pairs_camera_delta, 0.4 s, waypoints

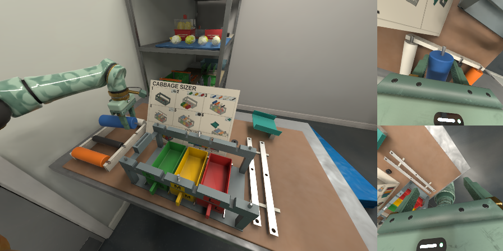R 421 28 199, 0 78 63, 67 47 -58, 110. L -258 -14 557, 0 78 63, -13 62 -77, 53. Base. Head 18 39. Camera 460, 0 -78 -63

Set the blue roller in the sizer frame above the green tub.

R: position x=+1 y=+0 z=-1 rotation rx=+0.2 ry=-0.5 rz=-0.5 | L: position x=+52 y=-22 z=-60 rotation rx=+0.0 ry=-25.3 rz=-20.6 grip=-10 | base forward=+0 left=+0 turn_left=+0.0
